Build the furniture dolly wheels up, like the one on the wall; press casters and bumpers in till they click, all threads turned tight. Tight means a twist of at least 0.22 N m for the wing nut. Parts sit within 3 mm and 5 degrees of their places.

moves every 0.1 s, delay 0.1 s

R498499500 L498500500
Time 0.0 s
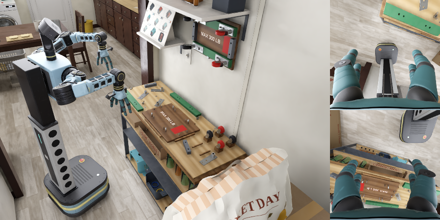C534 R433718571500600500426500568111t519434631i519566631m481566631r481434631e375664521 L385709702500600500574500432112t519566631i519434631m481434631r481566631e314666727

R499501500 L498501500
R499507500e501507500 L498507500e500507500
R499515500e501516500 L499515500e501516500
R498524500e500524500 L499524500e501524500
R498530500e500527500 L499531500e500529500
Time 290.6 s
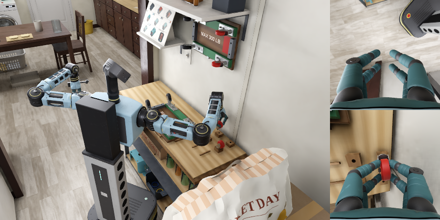C534 R586751580520597512585477548013t518485630i519515630m481516630r481487630e547713504 L345741640499600500529500404019t518517631i519482631m481482631r481517631e309702575

R419480525497500504500t500537473i500452455m500450453r500548452
R420485525497500504500t500540469i500450447m500449445r500549445
R434492520498500504500
R453498514
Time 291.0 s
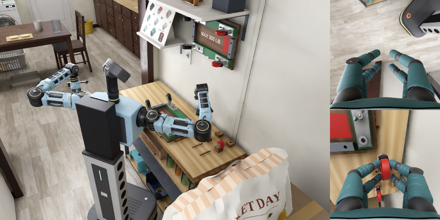C534 R562744588517598509585481548013t518485630i519515630m481516630r481487630e549711509 L345741641500600500529500404019t518517631i519482631m481482631r481517631e309702575

R473502507
R487503503500500502500
R495503500
hold
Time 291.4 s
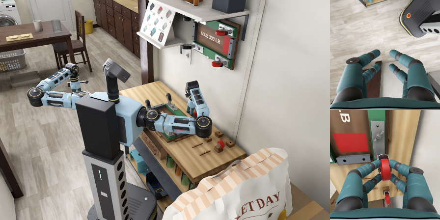C534 R550744592515599508586483548013t518485630i519514630m481516630r481487630e550709514 L345742641500600500529500404019t518517631i519482631m481482631r481517631e309702575

R499500499
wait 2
R499500498500501500500
R499503497500502501500
R499505497500503502500
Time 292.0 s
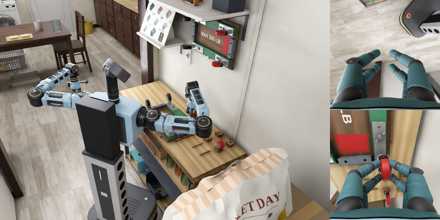C534 R549745592514599508586484548013t518485630i519514630m481516630r481487630e550709514 L345742641500600500529500404019t518517631i519482631m481482631r481517631e309702575

R500506497
R500506498
R500507499
R499507499
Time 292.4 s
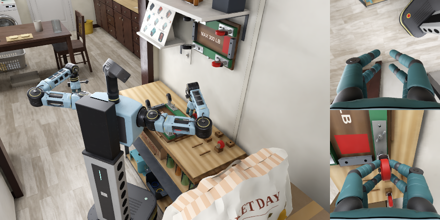C534 R549747591513599507588485546013t518485630i519514630m481516630r481487630e550710513 L345741641500600500529500404019t518517631i519482631m481482631r481517631e309702575

R499507499
R500506499
R500506499
R500507499
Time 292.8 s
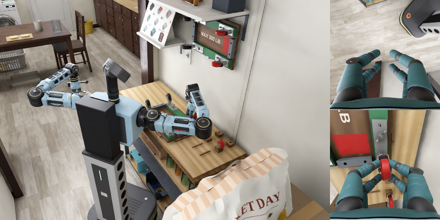C534 R549749591513599507588485546013t518485630i519514630m481516630r481487630e550710513 L345741641500600500529500404019t518517631i519482631m481482631r481517631e309702575

R499507499
R499506499
hold
R500502499
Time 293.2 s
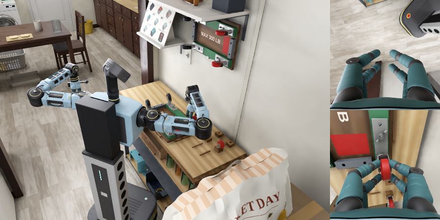C534 R549752591513599508588485546013t518485630i519514630m481516630r481487630e550710512 L345741641500600500529500404019t518517631i519482631m481482631r481517631e309702575

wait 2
R500503499
R500506499
R500509499
R500511499
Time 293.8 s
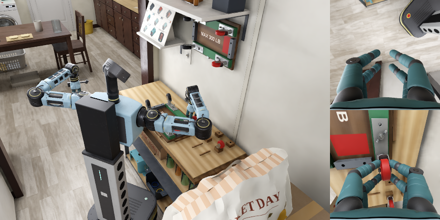C534 R549752591513599508588485546013t518486630i519514630m481516630r481487630e550710512 L345742641500600500529500404019t518517631i519482631m481482631r481517631e309702575

R500512499
R501510500
R501505500
R500500499
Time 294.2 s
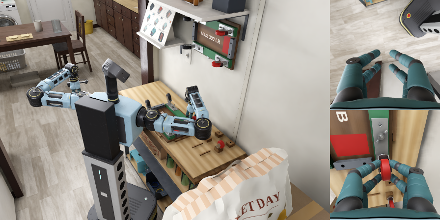C534 R549752591513599508588484546012t518486629i519515630m481516630r481487630e550710512 L345742640500600500529500404019t518517631i519482631m481482631r481517631e309702575

R500497499
R500496499
R500496499500500500500
hold
